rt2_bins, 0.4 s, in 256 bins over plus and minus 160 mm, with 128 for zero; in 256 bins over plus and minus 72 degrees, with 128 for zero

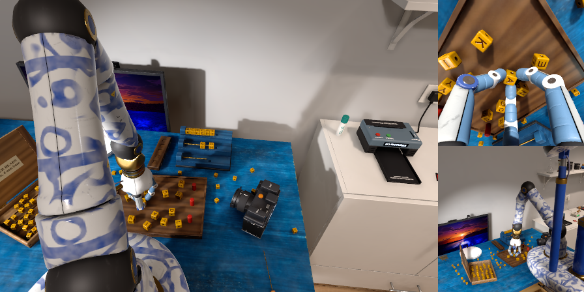R 406 85 35, 7 3 -100, 96 27 8, 18, tips 0 -17 147, 15 9 147, -15 8 147. Base. Camera -78 -167 731, 73 3 -68, 7 -100 3

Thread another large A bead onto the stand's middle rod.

0 130 126 152 128 128 128 249 128 129 128 128 128 128 128 128 128 128 128 128
